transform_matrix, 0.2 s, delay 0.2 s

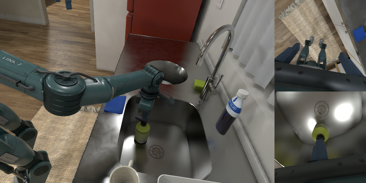R 521 -470 914, 0 0 -100, -82 -57 0, 0. L 413 -8 1254, 0 0 -100, 0 -100 0, 110. Camera 139 -800 1450, 54 56 -63, 77 -63 10
right matrix: 0.572 -0.821 0.002 0.521 -0.821 -0.572 -0.005 -0.470 0.005 0.001 -1.000 0.914; gripper: 0.000
left matrix: 1.000 0.000 0.004 0.413 0.000 -1.000 -0.001 -0.008 0.004 0.001 -1.000 1.254; gripper: 0.110

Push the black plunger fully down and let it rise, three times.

right matrix: 0.573 -0.819 -0.005 0.521 -0.819 -0.573 -0.005 -0.470 0.001 0.007 -1.000 0.892
left matrix: 1.000 0.001 0.004 0.413 0.001 -1.000 -0.002 -0.007 0.004 0.002 -1.000 1.253
